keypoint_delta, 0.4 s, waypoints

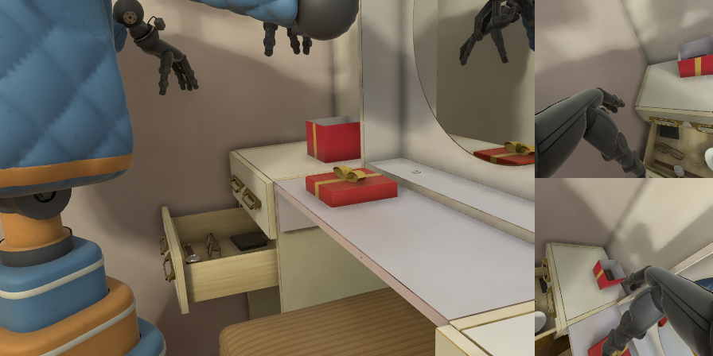R 39 -6 1041, 0 100 0, 61 0 79, 96, tips 17 -13 122, 29 106 124, 6 107 125, -13 40 69. L -243 71 1293, 8 100 -3, -51 2 -86, 96, tips 17 13 122, 29 -106 123, 6 -107 125, -18 -107 121. Camera 1011, -2 25 97, 100 7 0

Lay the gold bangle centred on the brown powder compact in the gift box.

R500514500500501500500500500t500500500r500500497 L500515501500498498500500498
